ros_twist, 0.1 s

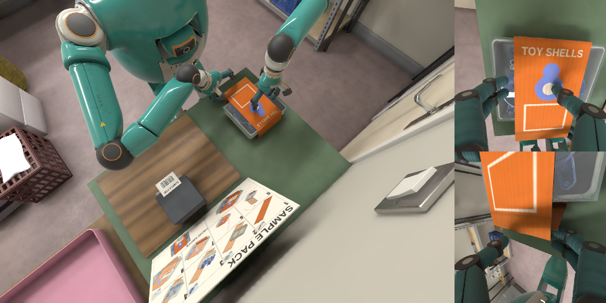R 291 68 48, 0 60 -80, 0 -80 -60, 70, tips 0 -44 146, 12 43 147, -12 43 146. L 437 127 65, 1 -11 -99, 0 -99 11, 70, tips 0 44 145, 12 -43 147, -12 -43 146. Base. Camera 690 -235 759, -26 18 -95, 65 76 -4

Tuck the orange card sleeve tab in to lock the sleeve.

right_twist: {linear: {x: 0.051, y: 0.008, z: 0.010}, angular: {x: 0.06, y: 0.02, z: 0.00}}
right_gripper: {position: 0.070}
right_thumb: {thumb_x: 0.000, thumb_y: 0.000, thumb_z: 0.000}
right_index: {index_x: 0.000, index_y: 0.000, index_z: 0.000}
right_middle: {middle_x: 0.000, middle_y: 0.000, middle_z: 0.000}
left_twist: {linear: {x: -0.020, y: -0.005, z: 0.000}, angular: {x: 0.00, y: 0.00, z: 0.00}}
left_gripper: {position: 0.069}
left_thumb: {thumb_x: 0.000, thumb_y: 0.000, thumb_z: 0.000}
left_index: {index_x: 0.000, index_y: 0.000, index_z: 0.000}
left_middle: {middle_x: 0.000, middle_y: 0.000, middle_z: 0.000}
cmd_vel: {linear: {x: 0.000, y: 0.000}, angular: {z: 0.00}}
